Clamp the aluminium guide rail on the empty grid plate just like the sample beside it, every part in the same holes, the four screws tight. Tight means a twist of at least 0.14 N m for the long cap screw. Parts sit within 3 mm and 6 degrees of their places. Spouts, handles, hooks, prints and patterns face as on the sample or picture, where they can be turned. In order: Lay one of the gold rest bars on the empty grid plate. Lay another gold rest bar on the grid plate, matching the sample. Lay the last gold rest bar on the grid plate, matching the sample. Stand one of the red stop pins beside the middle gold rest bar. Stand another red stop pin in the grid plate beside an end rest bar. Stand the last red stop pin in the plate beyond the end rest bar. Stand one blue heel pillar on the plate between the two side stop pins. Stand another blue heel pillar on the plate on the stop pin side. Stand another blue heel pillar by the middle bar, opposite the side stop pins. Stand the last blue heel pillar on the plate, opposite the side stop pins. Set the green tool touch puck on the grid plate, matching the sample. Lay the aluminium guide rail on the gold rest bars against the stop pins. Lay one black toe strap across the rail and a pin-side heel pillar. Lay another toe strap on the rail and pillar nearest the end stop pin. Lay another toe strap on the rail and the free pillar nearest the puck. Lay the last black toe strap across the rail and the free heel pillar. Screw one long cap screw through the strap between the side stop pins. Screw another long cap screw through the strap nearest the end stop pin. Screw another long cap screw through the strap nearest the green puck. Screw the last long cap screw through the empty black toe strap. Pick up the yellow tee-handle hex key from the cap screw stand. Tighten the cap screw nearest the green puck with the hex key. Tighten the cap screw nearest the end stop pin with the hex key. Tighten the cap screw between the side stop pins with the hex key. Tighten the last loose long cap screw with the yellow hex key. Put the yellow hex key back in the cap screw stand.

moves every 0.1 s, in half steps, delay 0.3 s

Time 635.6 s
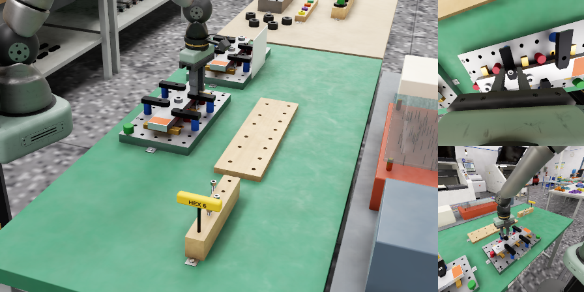C529 R491656608500600500473500404025e424537606

R500500500500388500500
R500500500500386500500
R500500500500386500500
R500500500500388500500
R500500500500388500500
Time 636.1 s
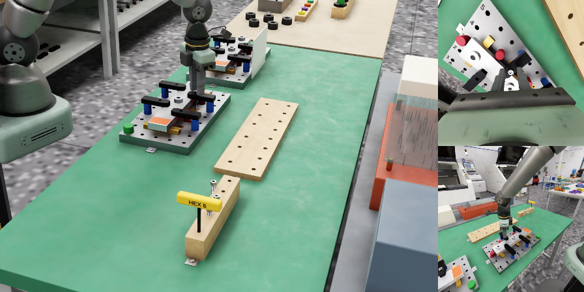C529 R491656608500600500573500432025e426536598

R500500500500386500500
R500500500500388500500
R500500500500388500500
R500500500500386500500
R500500500500386500500
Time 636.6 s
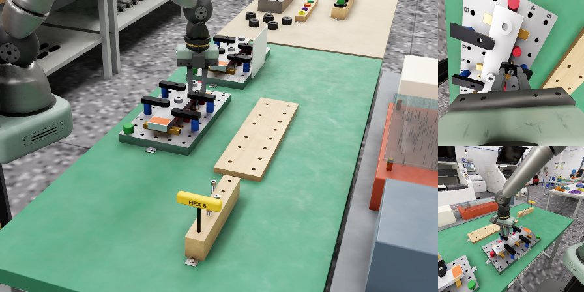C529 R491656608500600500594500533025e427537590

R500500500500396500475
R500500500500436500500
hold
hold
R500500500500500500500
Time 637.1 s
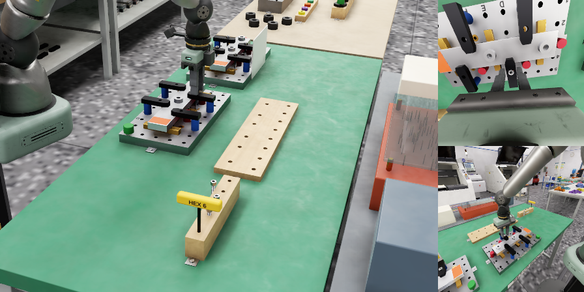C529 R491656608500600500530500595025e429538583

hold
hold
hold
R500500500500548500500
R500500500500596500500
R500500500500612500500
